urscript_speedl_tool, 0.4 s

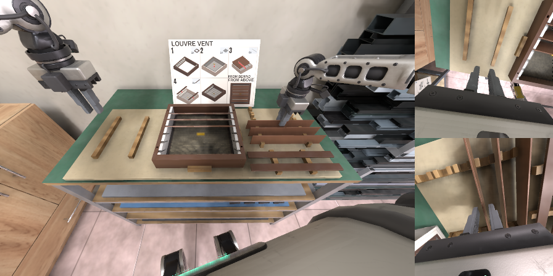R 300 375 425, 0 100 0, 1 0 -100, 22. L -328 242 325, 0 100 0, 100 0 1, 20. Base. Head -17 49. Camera 441, 0 75 66, 100 0 0

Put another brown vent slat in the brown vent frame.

speedl(in_tool([0.000, -0.001, 0.001, 0.00, 0.00, 0.00]), a=5) # right
rq_move(241) # right
speedl(in_tool([0.000, 0.000, 0.000, 0.00, 0.00, 0.00]), a=5) # left
rq_move(208) # left
set_base([0.000, 0.000, 0.000])
set_head([0.00, 0.00])
